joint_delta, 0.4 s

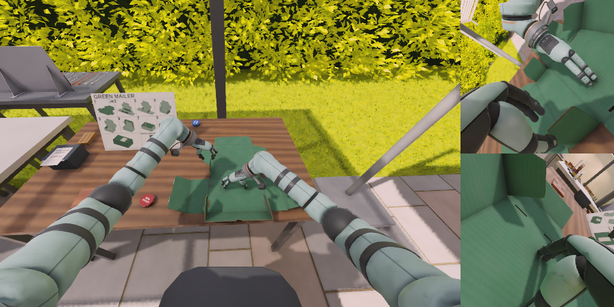R joints 43 19 -38 73 90 -78 -30, 480 -21 13, 1 3 -100, 7 100 3, 81, tips 13 -10 102, 18 89 104, 3 90 105. L joints 54 24 -24 62 100 -92 -37, 574 100 109, 9 -5 -99, -8 100 -6, 30, tips 12 -18 104, 18 -60 105, 3 -60 106. Torso joints 291. Base. Head 0 42. Camera 113 -1 620, 69 0 -72, 0 -100 0

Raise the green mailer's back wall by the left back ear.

R500492496477495504487491t498506501i500500500m499494502 L491481501457480529449493t500498500i500501500m500501500 B500500500 E499500
